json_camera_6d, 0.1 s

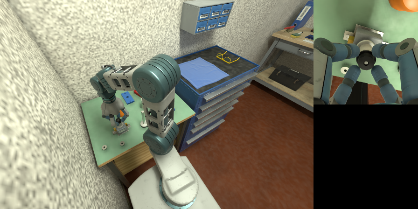R -217 83 704, 0 67 74, 100 -4 4, 34, tips 0 -26 157, 26 0 157, 0 27 158, -26 0 158. Base. Camera 1533, 0 -67 -74
{"arm": {"position": [-0.217, 0.083, 0.704], "rotation": [-0.055, -0.742, 0.669, 0.998, -0.040, 0.038], "gripper": 0.034, "thumb": [0.000, -0.026, 0.157], "index": [0.026, 0.000, 0.157], "middle": [0.000, 0.027, 0.158], "ring": [-0.026, 0.000, 0.158]}, "base": [0.000, 0.000, 0.000]}

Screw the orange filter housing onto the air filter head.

{"arm": {"position": [-0.217, 0.082, 0.704], "rotation": [-0.073, -0.741, 0.668, 0.997, -0.053, 0.050], "gripper": 0.041, "thumb": [0.000, -0.032, 0.157], "index": [0.031, 0.000, 0.157], "middle": [0.000, 0.033, 0.158], "ring": [-0.032, 0.000, 0.158]}, "base": [0.000, 0.000, 0.000]}
